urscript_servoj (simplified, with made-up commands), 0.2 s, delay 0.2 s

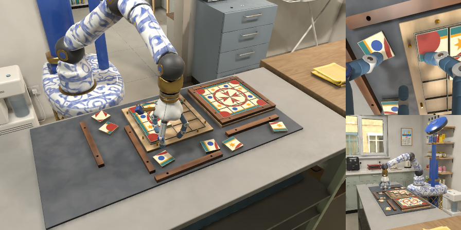R joints -47 46 -42 79 28 68 -135, 562 184 67, -1 -5 -100, -73 68 -3, 69, tips 0 -43 146, 37 21 147, -37 21 147. Torso joints 520. Base. Camera 1181 -119 680, -70 37 -61, 46 89 1
servoj([-0.8126, 0.7963, -0.7271, 1.3825, 0.4846, 1.1803, -2.3494])
rq_move(131)
set_thumb([0.000, -0.043, 0.146])
set_index([0.037, 0.021, 0.147])
set_middle([-0.037, 0.021, 0.147])
set_torso([0.520])
set_base([0.000, 0.000, 0.0000])

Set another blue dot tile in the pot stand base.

servoj([-0.6187, 0.8620, -0.6082, 1.2271, 0.4712, 1.1968, -2.7929])
set_index([0.037, 0.022, 0.147])
